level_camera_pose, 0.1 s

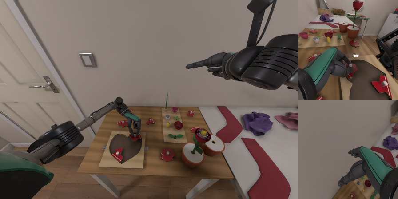R 187 124 369, -49 39 78, 86 6 51, 96, tips 15 -12 123, 21 106 124, 4 106 125, -13 107 122, -28 104 102. L -95 532 352, 6 73 -68, -100 6 -2, 2, tips 16 -34 125, 16 -58 126, 7 -44 67, -10 -42 59, -22 -41 53. Camera 580, -1 61 79, 100 2 0
R547531342451539578586506551096t500500500i500500500m500500500r500500500l500500500 L476633338506573432400506498002t500500500i500500500m500500500r500500500l500500500

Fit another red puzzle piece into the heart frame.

L476634338506573432400506498000t501493498i501506498l501500501
